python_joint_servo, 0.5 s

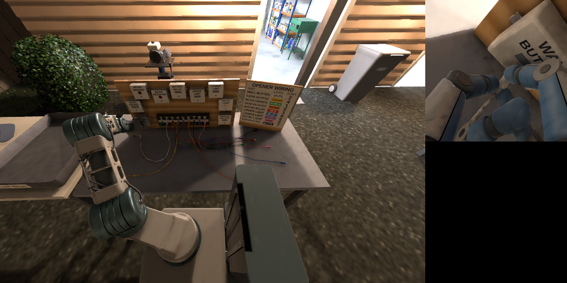R joints 15 47 47 87 16 4 105, 428 -630 66, 6 -70 -71, -100 -9 0, 1, tips 0 -8 157, 26 0 158, 0 12 156, 24 0 99. Torso joints 577. Base. Head -90 48. Camera -60 86 727, 0 -67 -74, -100 0 0
arm.servo_j([0.269, 0.814, 0.821, 1.512, 0.276, 0.064, 1.841])
arm.gripper.move(0.001)
arm.move_thumb(0.000, -0.008, 0.157)
arm.move_index(0.026, 0.000, 0.158)
arm.move_middle(0.000, 0.012, 0.156)
arm.move_ring(0.024, 0.000, 0.099)
torso.move(0.577)
base.move(0.000, 0.000, 0.000)
head.move(-1.570, 0.838)

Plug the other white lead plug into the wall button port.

arm.servo_j([0.294, 0.796, 0.833, 1.475, 0.271, 0.087, 1.825])
arm.gripper.move(0.000)
arm.move_thumb(0.000, -0.002, 0.154)
arm.move_index(0.018, 0.000, 0.156)
arm.move_middle(0.000, 0.005, 0.153)
arm.move_ring(0.023, 0.000, 0.099)
head.move(-1.569, 0.838)
